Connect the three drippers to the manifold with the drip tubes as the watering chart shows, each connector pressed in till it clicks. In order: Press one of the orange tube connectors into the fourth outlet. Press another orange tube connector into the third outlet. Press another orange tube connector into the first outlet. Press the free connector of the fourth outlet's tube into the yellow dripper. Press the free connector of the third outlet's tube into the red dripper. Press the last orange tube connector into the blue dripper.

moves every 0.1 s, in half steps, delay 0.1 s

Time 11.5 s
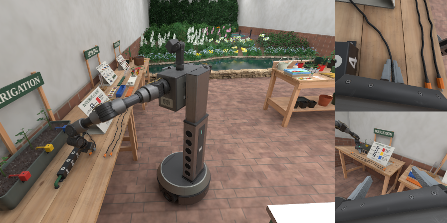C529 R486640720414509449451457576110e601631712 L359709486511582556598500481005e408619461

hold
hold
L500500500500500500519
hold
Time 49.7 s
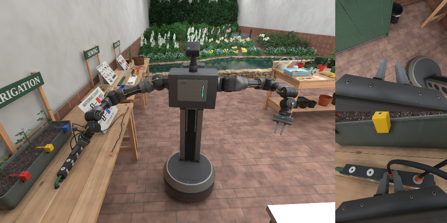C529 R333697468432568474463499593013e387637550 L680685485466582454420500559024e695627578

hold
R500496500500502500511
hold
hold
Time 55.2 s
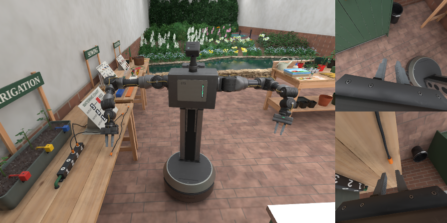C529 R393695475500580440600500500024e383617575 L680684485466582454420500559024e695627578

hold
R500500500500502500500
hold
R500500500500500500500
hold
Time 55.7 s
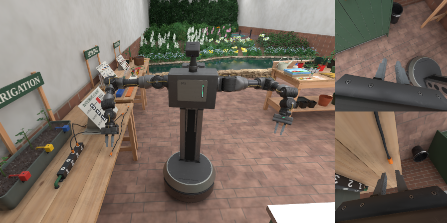C529 R393695475500580440600500499024e383617575 L680684485466582454420500559024e695627578

hold
R502518491494498500500
R503538484487496499500
R503550484484496499500
R501548487484496499500
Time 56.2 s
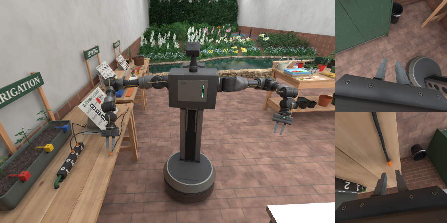C529 R394700473501577436600500501024e383619574 L680684485466582454420500559024e695627578

R501542493489496501500
R500534500
R500522500
R500514500
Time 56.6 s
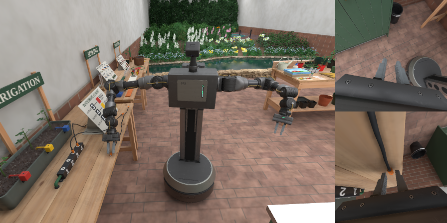C529 R394708472502573431600500503024e383624573 L680684485466582454420500559024e695627578

hold
hold
R500500500
hold
hold
R500500500500500500476
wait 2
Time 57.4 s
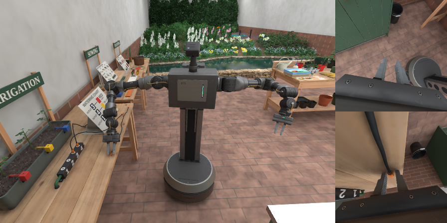C529 R394709472502573431600500503024e383625573 L680684485466582454420500559024e695627578

hold
hold
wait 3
R500482500500500503500
R500464500499498507500
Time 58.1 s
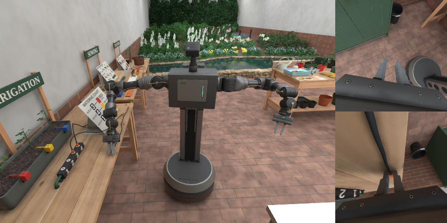C529 R394709472502573431600500503014e383626573 L680684485466582454420500559024e695627578

R497458500497490516500
R496464499494484527500
R491470495493482534500
R488472492495482536500
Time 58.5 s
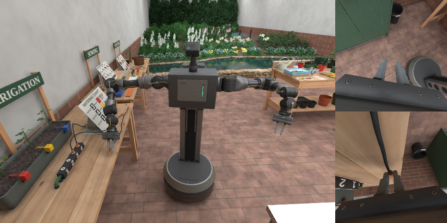C529 R393702472498571430599511509014e383621575 L680684485466582454420500559024e695627578

R484474488495484536500
R482474487496484537500
R482476484499484537500
R479478481499484537500
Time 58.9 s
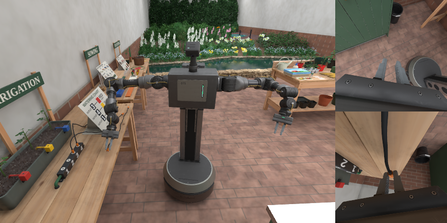C529 R390697470490567427591536520014e383619575 L680684485466582454420500559024e695627578

R476480479502484537500
R473482476502486537500
R473482473505486537500
R475484474506486538500
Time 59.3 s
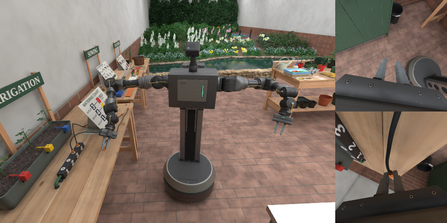C529 R386692466481564426576557530014e383621574 L680684485466582454420500559024e695627578

R472482472507486536500
R470484470507486536500
R469484469510486536500
R469486472512488538500
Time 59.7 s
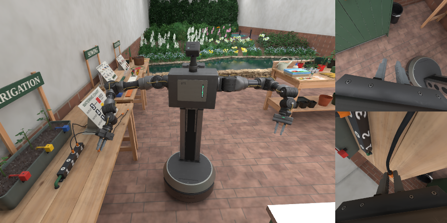C529 R380689460472561426556573540014e383626571 L680684485466582454420500559024e695627578

R469486469513488536500
R467486468514488535500
R467488468517488535500e504520463
R466490469519488533500
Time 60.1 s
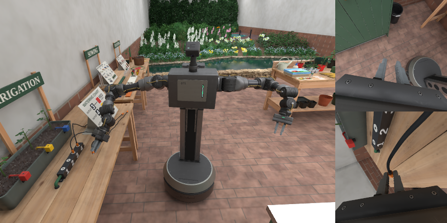C529 R374686454463560429532580551014e384631565 L680684485466582454420500559024e695627578

R466490469519488533500
R469492469520488532500
R469492469523488531500
R467492470524488530500
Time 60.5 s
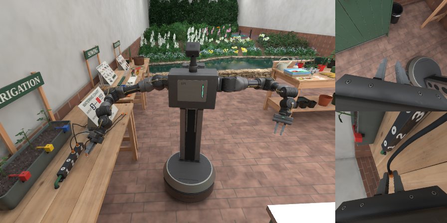C529 R367684448456560433509577563014e385635557 L680684485466582454420500559024e695627578

R467494470524488530500
R469496472525488528500
R469496472527486527500
R470496473528486526500
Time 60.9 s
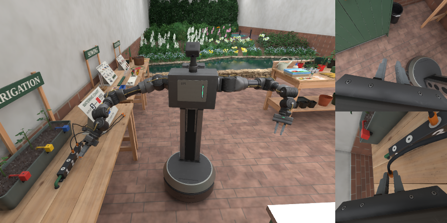C529 R360683441449561440488565575014e387637548 L680684485466582454420500559024e695627578

R471500476528486526500
R472502477528486523500
R472502477529486521500
R472504477529486521500
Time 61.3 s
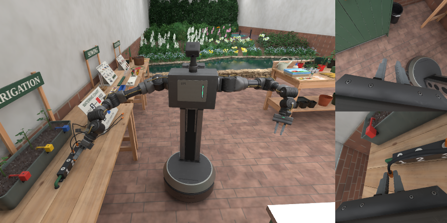C529 R354683436444563447470545584014e390637538 L680684485466582454420500559024e695627578

R473508479532486521500
R474508481532486518500
R475510486532484518500
R477512487531484517500
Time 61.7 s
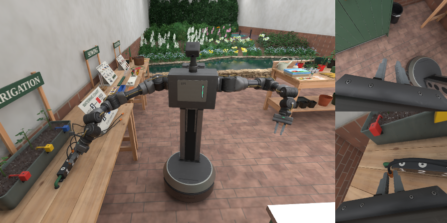C529 R348685432440566455457521588014e393636528 L680684485466582454420500559024e695627578

R482512490525488512500
R488508495517492508500
R494504500
hold
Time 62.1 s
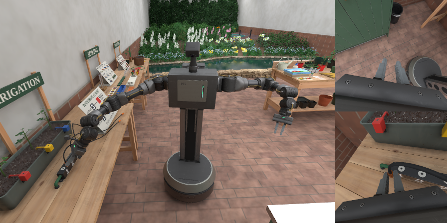C529 R345687430438568461448501585014e397634521 L680684485466582454420500559024e695627578

hold
hold
hold
hold
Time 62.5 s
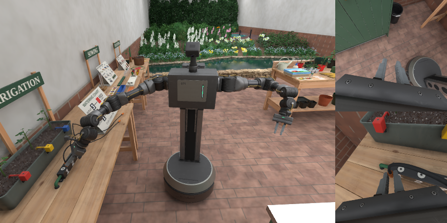C529 R344687430438568462448500585014e397634520 L680684485466582454420500559024e695627578

hold
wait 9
R481504507
R462508512501500501500
R454514515
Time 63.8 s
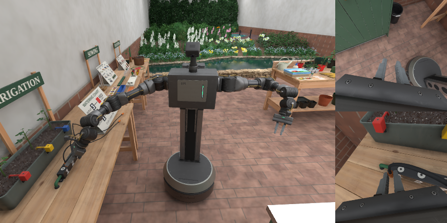C529 R343687430438568462448500585014e397634521 L680684485466582454420500559024e695627578

R460516512
R469520510
R479520508
R490518505
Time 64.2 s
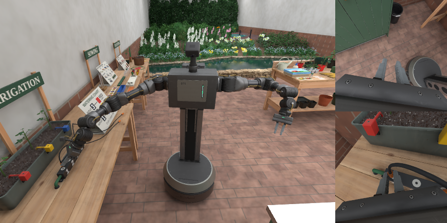C529 R335691433437568462448499585014e397635520 L680684485466582454420500559024e695627578

R496514502
R500514500
R500516500
R500518500
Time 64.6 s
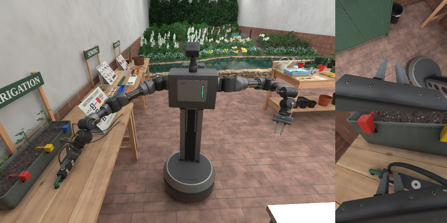C529 R334694433437568462448499585014e398636520 L680684485466582454420500559024e695627578

R500520500
R500524500
R500526500
R500528500
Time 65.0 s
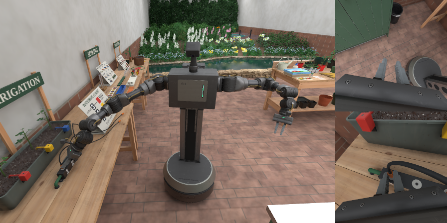C529 R334696433437567461448500585014e398637520 L681685486466582454420500559024e695627578

hold
R500520500
hold
hold
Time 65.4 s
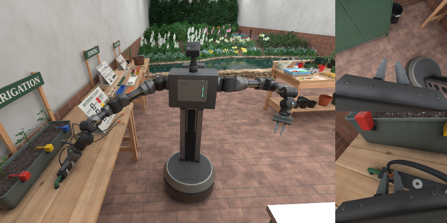C529 R334697433436567461448500585014e399638520 L681685486466582454420500559024e695627578

R500508500
R500498500
R500496500
hold
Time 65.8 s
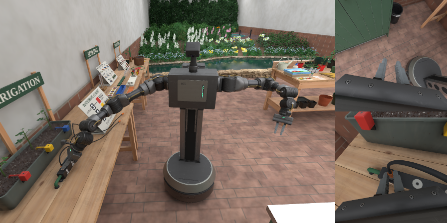C529 R334697433437568462448499585014e398638520 L680685485466582454420500559024e695627578

hold
R500496500501500501511
hold
R500496500500500500500
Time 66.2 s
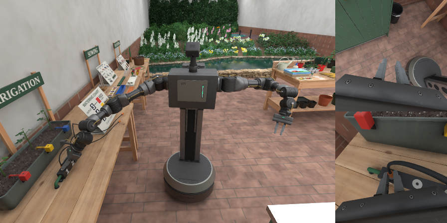C529 R334697433437568462447499585014e399637519 L680684485466582454420500559024e695627578

hold
hold
hold
R515486511
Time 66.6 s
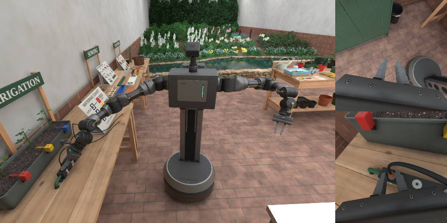C529 R334696433437568462448499585025e399637519 L680684485466582454420500559024e695627578

R531468523500498500500
R541454538500486500500
R545448552500474500500
R544454567500464500500
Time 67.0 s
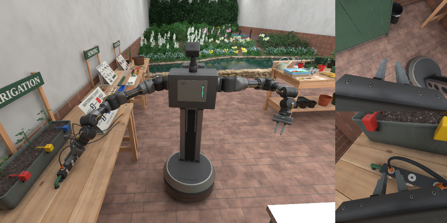C529 R340690438439568459443499582025e394635528 L680684485466582454420500559024e695627578

R543460577501460499500
R538468592501460499500
R536472603500460497500
R534478612500464497500
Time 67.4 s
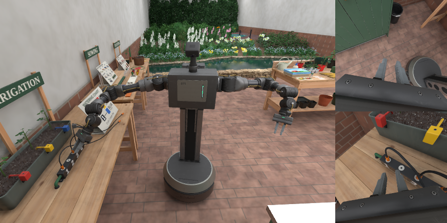C529 R348682455452568445423498564025e385628552 L680684485466582454420500559024e695627578

R534482614500468497500
R533488616500470500500
R529490610500474500500
R521492587501480499500
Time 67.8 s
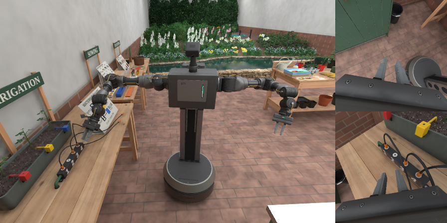C529 R355679477465568436411498546025e383613579 L680684485466582454420500559024e695627578

R514494556500488497500
R506498527
R502502510
R500502500500498500500
